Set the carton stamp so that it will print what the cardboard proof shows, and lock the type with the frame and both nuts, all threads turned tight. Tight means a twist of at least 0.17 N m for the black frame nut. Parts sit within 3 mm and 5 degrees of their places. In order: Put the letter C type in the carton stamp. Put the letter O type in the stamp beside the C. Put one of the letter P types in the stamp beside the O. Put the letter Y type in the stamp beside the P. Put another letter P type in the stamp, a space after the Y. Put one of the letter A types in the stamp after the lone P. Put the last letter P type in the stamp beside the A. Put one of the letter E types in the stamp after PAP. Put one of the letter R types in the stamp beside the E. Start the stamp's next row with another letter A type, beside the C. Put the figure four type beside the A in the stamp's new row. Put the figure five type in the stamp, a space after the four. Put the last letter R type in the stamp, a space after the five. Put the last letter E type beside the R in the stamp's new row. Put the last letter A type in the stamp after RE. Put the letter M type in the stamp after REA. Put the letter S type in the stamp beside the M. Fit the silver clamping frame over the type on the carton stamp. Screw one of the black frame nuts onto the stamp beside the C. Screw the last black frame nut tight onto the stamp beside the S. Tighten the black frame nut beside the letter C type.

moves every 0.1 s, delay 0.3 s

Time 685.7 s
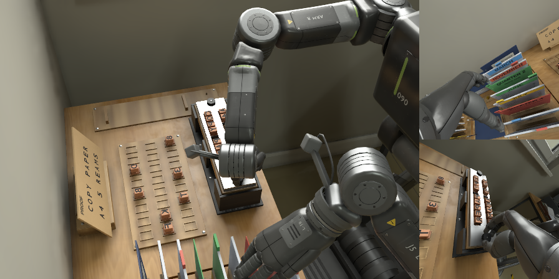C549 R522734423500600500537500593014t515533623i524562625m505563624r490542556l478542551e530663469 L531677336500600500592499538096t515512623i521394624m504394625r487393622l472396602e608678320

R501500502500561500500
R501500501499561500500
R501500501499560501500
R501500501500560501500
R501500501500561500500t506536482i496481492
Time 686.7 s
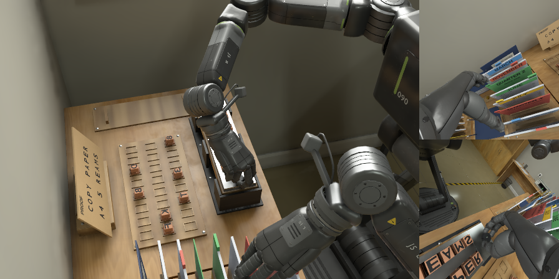C549 R522734424500600500562500421014t516533623i525562625m505562624r489543556l478542551e529665510 L531676337500600500592499538096t515512623i521394624m504394625r487393622l472396602e608678320

hold
hold
hold
Rt504525490i496488495m500489495
Rt501506498i499497499m500497499
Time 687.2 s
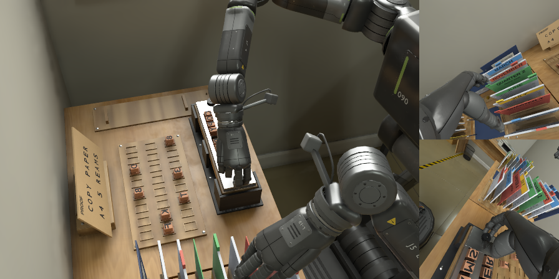C549 R522734424500600499516499401014t515533623i526562625m505562624r489543556l478542551e532657518 L531677337501600500592499538096t515512623i521394624m504394625r487393622l472396602e608678320

Rt500499500i500501500m500501500
Rt500499500i501501500m500502500
Rt500499500i501502500m500502500
Rt500499500i500502500m500502500
Rt500494500i500505500m500505500r500499502l500499501
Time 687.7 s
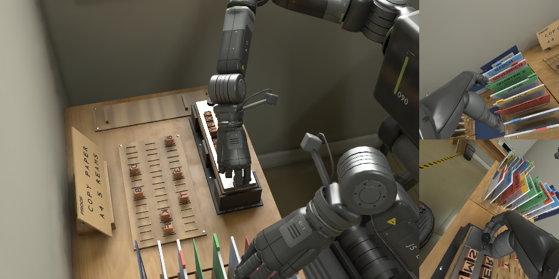C549 R522734424500600500517500401018t515530624i525563625m505563624r489543556l478542551e532657518 L531677337501600500592499538096t515512623i521394624m504394625r487393622l472396602e608678320

Rt500493500i499505500r501497503l501497503
Rt500496501i499503501m501503501r500498506l500499504
Ri498501501l501499503
Rr500500503l501499505
Rr500500502
R501499500500495500500r500500502l500500504
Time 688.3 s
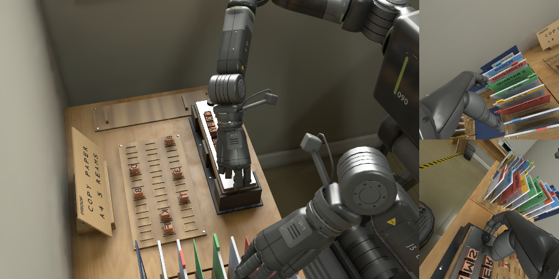C549 R522734424500600500517500401030t515524624i525569625m506569624r490540559l478540553e532657518 L531677336501600500592499538096t515512623i521394624m504394625r487393622l472396602e608678320

R501499500500477500500r500500502l500500502e497527496
R500499500500460500500r500500502e494538485
R500500501500448500500r500500502
R500499499500442500500
R501499499500439500500
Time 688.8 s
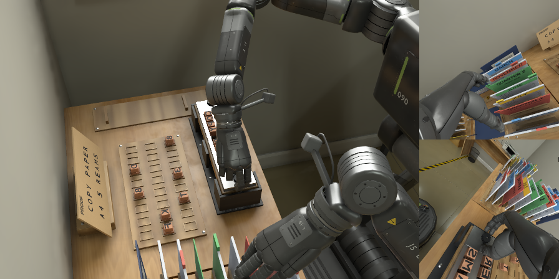C549 R522734423499600500528500404030t515524625i524569626m506569625r490540564l478539559e531661517 L531676336500600500592499538096t515512623i521394624m504394625r487393622l472396602e608678320

R502499499500438500500
R502499499500438500500e497497441
R501499500501439501500t499500499
R500499500501439501500
R500499500501439501500e506490456
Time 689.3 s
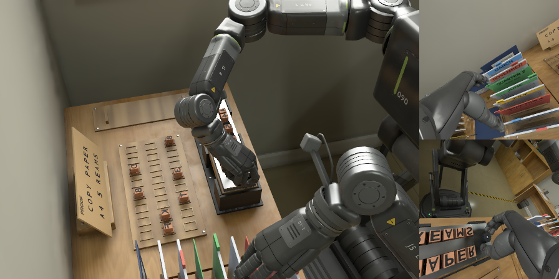C549 R522734423500600499595500469030t516524625i524569626m506569625r490540566l479539560e528671496 L531677336501600500592499538096t515512623i521394624m504394625r487393622l472396602e608678320

R501499501500438501500e506481462
R500499501500439502500
R500499501500439501500
R501499501501439501500
R501499502501439501500e502481497
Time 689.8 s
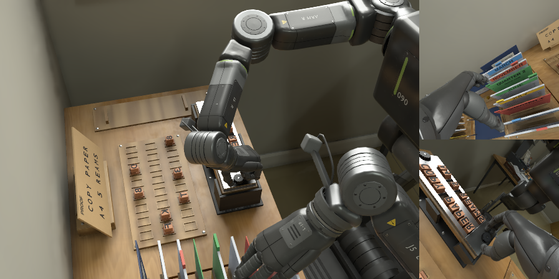C549 R523734423501600499574500567030t515524624i524569626m506569625r490540566l479539560e529666473 L531677336501600500592499538096t515512623i521394624m504394625r487393622l472396602e608678320

R501499502500439501500
R501499501500440500500
R501499501500440500500t500500501
R501499502500440500500
R501499502500441500500
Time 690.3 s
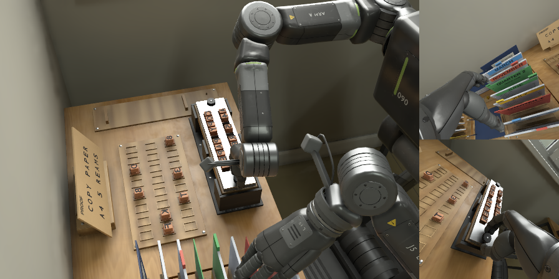C549 R523734423500600500478500598030t515524624i524569626m506569625r490540566l479539560e530657469 L531677336500600500592499538096t515512623i521394624m504394625r487393622l472396602e608678320

R501499502500440500500
R501499501500439500500
R501499502500440500500
R500499502499439500500
R500499502499440500500e506505559
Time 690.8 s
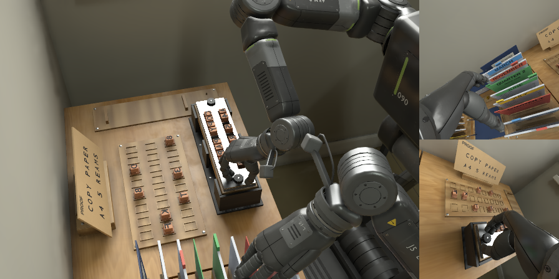C549 R523734423500600500405500531030t515524625i524569626m506569625r490540566l479539560e529649483 L531677336500600500592499538096t515512623i521394624m504394625r487393622l472396602e608678320

R500499502499443500500
R499499501499459501500
R498499500499480501500
hold
R500499500
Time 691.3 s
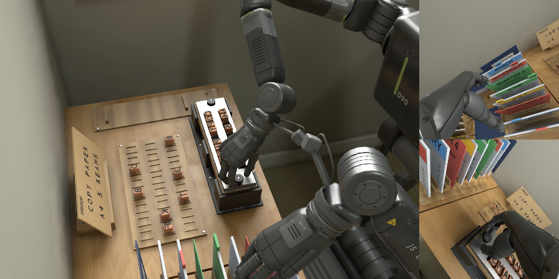C549 R523734424501600501425501434030t515524625i523569626m506569625r490540566l479539560e531647508 L531677337501600500592499538096t515512623i521394624m504394625r487393622l472396602e608678320

Rt500500499
Rt500506500i500495500m500496500
Rt500506500i500494500m500491500
Ri500494500m500495500e499506504
R500498501500500499500t500505500i500494500m500495500 Le500500500
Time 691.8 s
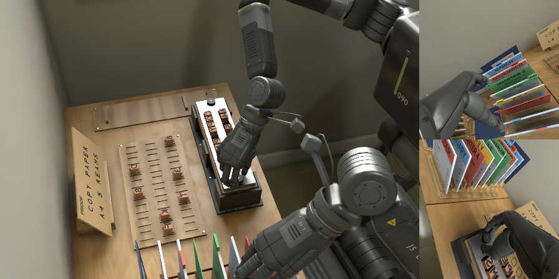C549 R523734423500600500438500421030t515524625i523569626m506569625r490540566l479539560e532646511 L531677336501600500592499538096t515512623i521394624m504394625r487393622l472396602e608678320

Rt501511497i499494498m500495498r500500499
Rt503527489i498488495m499488494r500500497l501501498
Rt505538481i497481492m499483491
Rm499483491r500500497l501500497
R501499500500506500500t505538481i497480492m499483491r500500497l500500498
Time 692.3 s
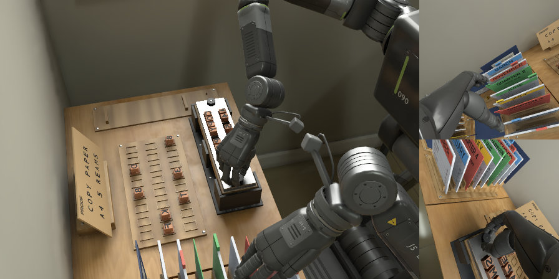C549 R523734423501600500438500421018t515530625i524563626m506563626r490540566l479539560e532648513 L531677336501600500592499538096t515512623i521394624m504394625r487393622l472396602e608678320

R501499500500525500500m499482491l500500498
R501499499500542500500t504533484i496482493m499484492r500500497l500500498
R501499499500554500500t503527488i496485494m500487494l501501498
R501499499500559500500t504530487i496484494m500486494r500501497l501501498
R500499499501561500500t504532485i497482493m500485493r500501497l500501498
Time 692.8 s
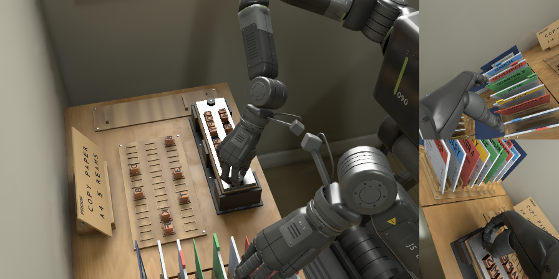C549 R523734424501600500428500430015t515532624i525562625m506562625r490540561l479540556e531649511 L531676337500600500592499538096t515512623i521394624m504394625r487393622l472396602e608678320

R500499500501561500500t505533485l500500498e498505443
R500499500501562500500r500501498l500501498
R500499500501562500500e504504452
R500499500501561499500e506500459
R500498500500561500500r499502499
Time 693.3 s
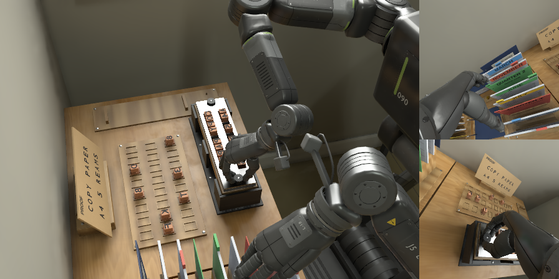C549 R523734423501600499402501520015t514532624i524562625m505561625r490541557l479541552e528656489 L531677336501600500592499538096t515512623i521394624m504394625r487393622l472396602e608678320

R500498501500562500500e504511477
R500499501500561499500e503509482
R500499501500562499500e503505488
R500498501500561500500
R500499501500560500500
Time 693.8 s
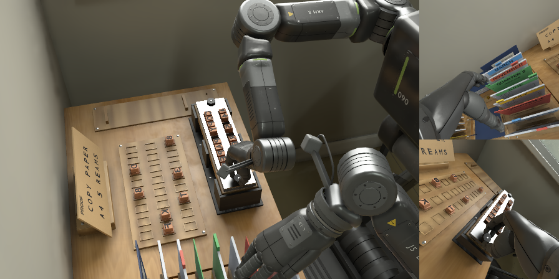C549 R523734423500600500469500595015t514532624i524562625m504562625r490543556l478542551e530658471 L531677336501600500592499538096t515512623i521394624m504394625r487393622l472396602e608678320

R500499501500561500500t505531486
R500499502499561500500
R500499502499560500500
R500499501500561500500t504529488i497484494m501487494
R501499501500560500500t505530487m501486493
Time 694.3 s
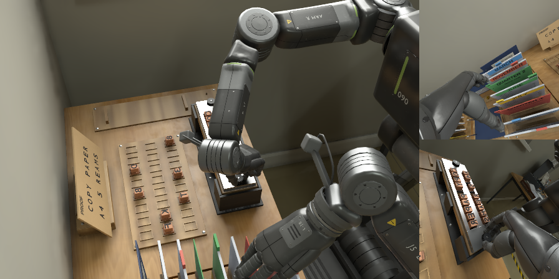C549 R522734423500600500567500574015t514532624i524562625m504562625r490543556l478542551e530663471 L531677336501600500592499538096t515512623i521394624m504394625r487393622l472396602e609677320

R501499501500561500500t505531486i497482493
R501499502500561500500
R501499502500561500500
R501499502500560500500
R501499501500556500500
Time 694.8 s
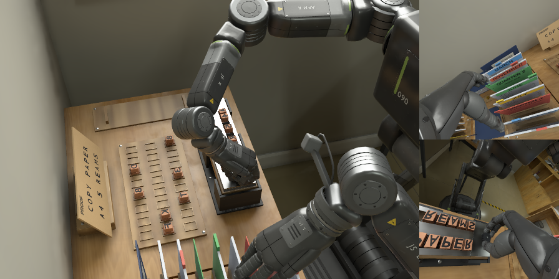C549 R522734423500600500598500479015t515532624i524563625m506562625r490543556l478542551e527666492 L531677336500600500592499538096t515512623i521394624m504394625r487393622l472396602e609677320

R501499501500550500500
R502499501500541500500
R502499501500523500500
hold
R501499500500501500500
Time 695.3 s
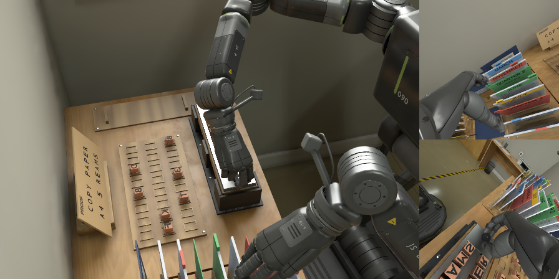C549 R522734424500600500536500407015t515532624i525562625m506562625r490543556l478542551e531660515 L531676337501600500592499538096t515512623i521394624m504394625r487393622l472396602e609677320

hold
Rt504526489i497485494m500488494
Rt502511497i498494498m500495498
Rt500499500i500501500m500501500
Rt500499500
Rt500499500i500501500m500502500
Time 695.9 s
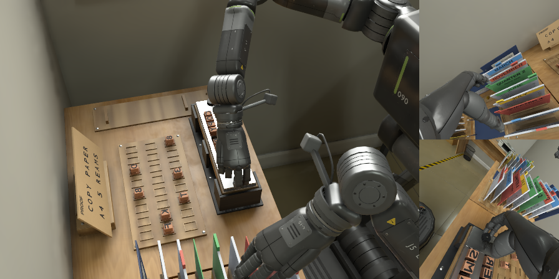C549 R522734424501600499517499401015t514532624i525562625m506562625r490543556l478542551e532656517 L531677337501600500592499538096t515512623i521394624m504394625r487393622l472396602e609677320

Rt500499500i500502500m500502500
Rt500496500i500504500m500504500
Rt500493500i499506500m500506500r500499502l500498504
Rt500493500i499503500m500504500r500498506l500499503
Rt501495500r500499504l501498506
Rt501497500m501500500r501497504l501499504
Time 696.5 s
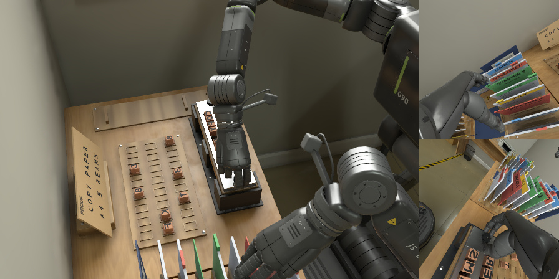C549 R523734424501600500517500401022t514529624i525566625m506566625r490543556l478542551e532655517 L531677337501600500592499538096t515512623i521394624m504394625r487393622l472396602e609677320

Rr501498504l501499504
R501499500500499500500t500499501l500500502
R501499500500485500500t500500501r500500502l500500502
R500499501500467501500t500501501r499501501
R500500501500454500500t500502500r499501501
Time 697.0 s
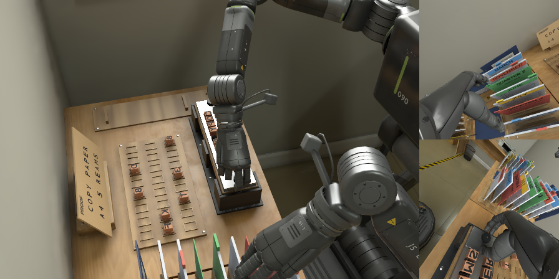C549 R522734424501600500517500401033t515522624i524569625m506569625r491539563l479539558e532655517 L531677336501600500592499538096t515512623i521394624m504394625r487393622l472396602e609677320

R500500500499447500500t500502500r500501501
R501500499499443500500r500500501
R501499499500441500500t499501499r500500501
R501500499500441500500
R501500500500441500500t498501500
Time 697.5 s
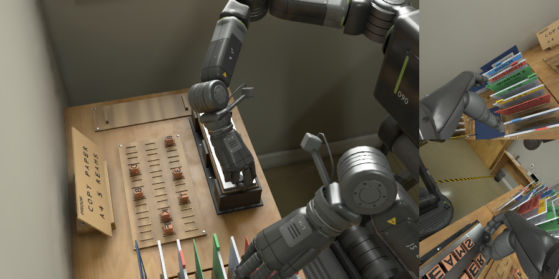C549 R522734424500600500566500425031t516523625i524569625m507569625r490540565l479539560e529664509 L531676337501600500592499538096t515512623i521394624m504394625r487393622l472396602e609677320

R501499500500441501500t499500500
R501499500500442501500
R500499500501442501500
R500499501501442501500
R500499501500442502500e505486477
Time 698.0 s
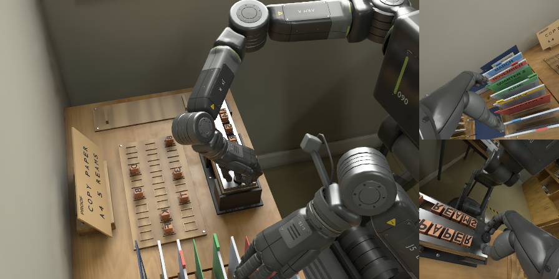C549 R522734423501600499599499516029t515525624i524569625m507569625r490540566l479539560e528668484 L531677336501600500592499538096t515512623i521394624m504394625r487393622l472396602e609677320

R500499501500441501500
R501499501500441501500
R501499501500442501500
R501499502500443501500
R501499502500443500500
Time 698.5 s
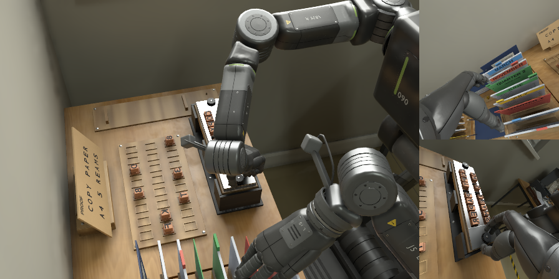C549 R522734423501600499540501592030t515525624i524569625m507569625r490540566l479539560e530663470 L531677336501600500592499538096t515512623i521394624m504394625r487393622l472396602e609678320

R501499502500442500500
R501499501500441500500
R501499501500442500500
R500500502500442500500
R501499502499453500500
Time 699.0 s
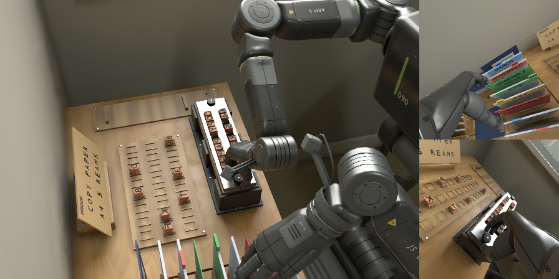C549 R523734423501600500444501583030t515525624i524569625m507569625r490540566l479539560e530655473 L531677336500600500592499538096t515512623i521394624m504394625r487393622l472396602e608678320

R502499502499473500500
hold
R500499500
hold
hold
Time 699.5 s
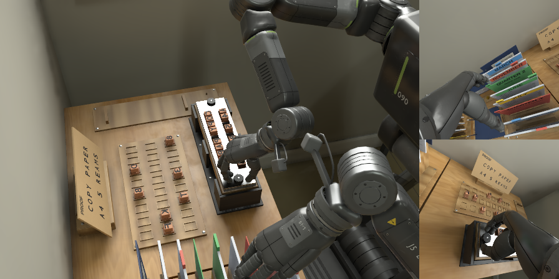C549 R523734423501600500401501514030t515525624i524569625m507569625r490540566l479539560e529649487 L531676337500600500592499538096t515512623i521394624m504394625r487393622l472396602e608678320

hold
hold
R500500502
hold
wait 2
R501499502500500501500t500504500i500495500m500495500
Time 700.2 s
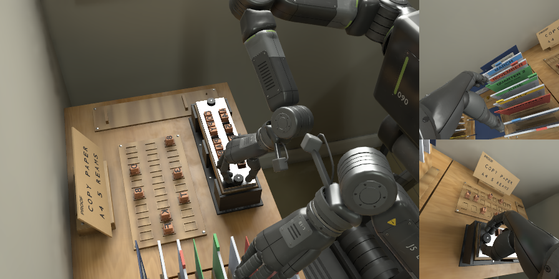C549 R523734423501600499401501513030t515525624i524569625m507569625r490540566l479539560e529649488 L531677336500600500592499538096t515512623i521394624m504394625r487393622l472396602e608678320

R501498502501500501500t500510500i500490500m500490500
Rt501505499i499498499m500498499
R501498500t502518495i498492497m499493497r500501498l500500498
Rt504531487i497485494m499488494r500500497l501500497
Rt505537482i497480493m499483492r500500497
Rt504529487i498484494m499487494r500500497l501501497
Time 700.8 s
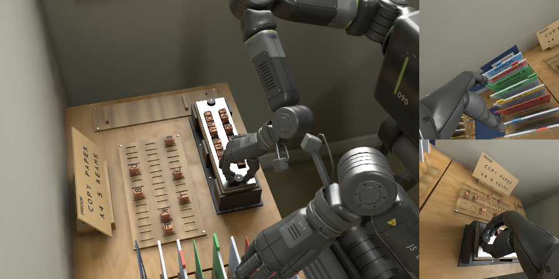C549 R523734424500600500401500513020t515529624i524564625m507564625r490540566l479539560e529649487 L531677336501600500592499538096t515512623i521394624m504394625r487393622l472396602e608678320

R500498501499504501500t503525490i498486495m500489495r500500497
R500499501499522500500r500500497l500500498
R500499500500543500500m500489496r500500497l500500498
R500499500500555500500t504529487i498484494m499487494l500500498
R500499500500558500500t504533484i498482493m499485493r500501497l500501498
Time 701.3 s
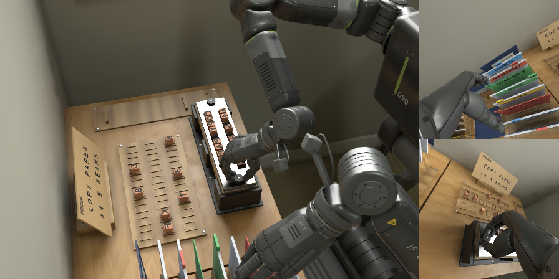C549 R523734424499600500402500518016t515532624i523563625m506562624r490540561l479540555e529649487 L531677336500600500592499538096t515512623i521394624m504394625r487393622l472396602e608678320

R500499501500558500500t506536482i498480493m499483492l500501498
R500499501500558500500i497481493e504511477
R500499502500559500500i496482493r500501499l500501499e504506481
R499499502500558500500l500501499
R500499502499558500500
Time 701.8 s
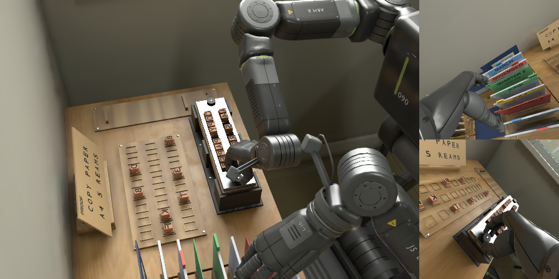C549 R523734423500600500455500589014t512533623i525561625m505562624r490541557l478541552e530657473 L531677336501600500592499538096t515512623i521394624m504394625r487393622l472396602e608678320

R500499502499559500500t509535483m501484492r499501499
R500499502499558500500
R500499502500558500500t509534484
R500499502499558500500
R500499503499559500500t508533485i496482493m500485493r500501500
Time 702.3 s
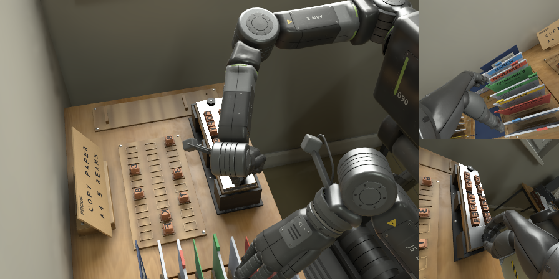C549 R523734423500600500551500586014t512533623i524562625m505561624r490542556l478542551e530663469 L531677336500600500592499538096t515512623i521394624m504394625r487393622l472396602e608678320

R500499503499558500500
R501499503500558500500
R501499502500558501500
R501499502499559501500t507532485m501486493
R501499502499558501500
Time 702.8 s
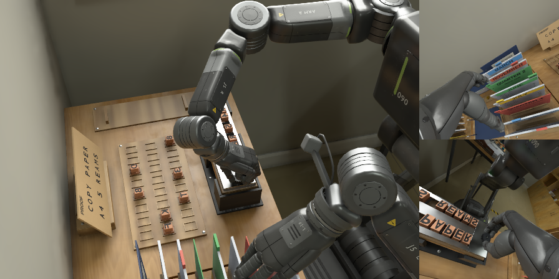C549 R522734423500600500600500505014t513533623i523563625m504561624r490543556l478542551e528667484 L531677336500600500592499538096t515512623i521394624m504394625r487393622l472396602e608678320

R501499502499555500500
R502499502499536500500
R502499501499516500500
hold
hold
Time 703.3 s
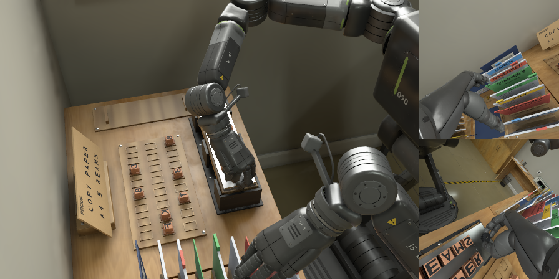C549 R522734424500600501561501421015t514532623i523563625m505561624r490543556l478542551e529666509 L531677336501600500592499538096t515512623i521394624m504394625r487393622l472396602e609678320

hold
R501499501
Rt506524491i498486495m500489495
Rt502509498i499495499m500496499
Rt500499500i500501500m500501500
Rt500499500
Rt501499500i500502500m500502500
Rt501498500i500502500m500502500
Rt501494500i499506500m500506500r500499501l500499501
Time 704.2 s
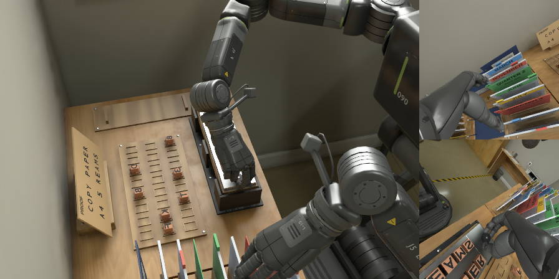C549 R523734424500600500556500417017t512531624i524563625m505562625r490543556l478542551e530665512 L531676336500600500592499538096t515512623i521394624m504394625r487393622l472396602e608678320

Rt502489500i499512500m501511500r500500503l500500503
Rt502491500i500513499m501509500r500498506l501498505
Ri500508499r500499503l501499503
Ri501499500r500497504l501498504
Rr500498504l501499504
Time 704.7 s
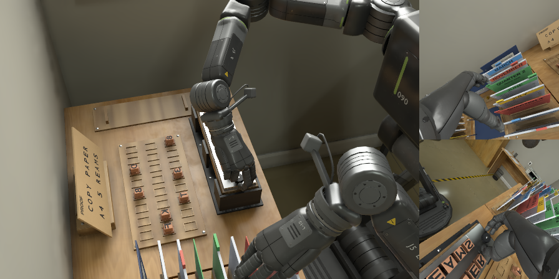C549 R522734424500600500556500417035t513522624i523574626m506572625r490543558l478541553e530665512 L531677336501600500592499538096t515512623i521394624m504394625r487393622l472396602e608678320

hold
Rr500500502l500500502
R501497500i500499500r500501501
R501491501r500501501
R501484501
R500480501
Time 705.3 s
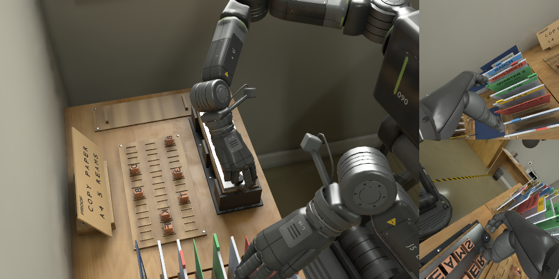C549 R522734424500600500556500417041t514519624i524575625m506575625r490539565l479539559e530665512 L531677336501600500592499538096t515512623i521394624m504394625r487393622l472396602e608678320

R501480500
R501486500
hold
hold
hold
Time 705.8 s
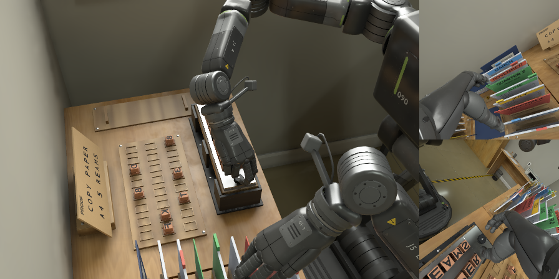C549 R522728424500600500556500417041t514519624i524574625m506575625r490540566l478539559e530661513 L531677337501600500592499538096t515512623i521394624m504394625r487393622l472396602e608678320

hold
hold
R502499499
hold
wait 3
Rt500497501i499505501m500496499
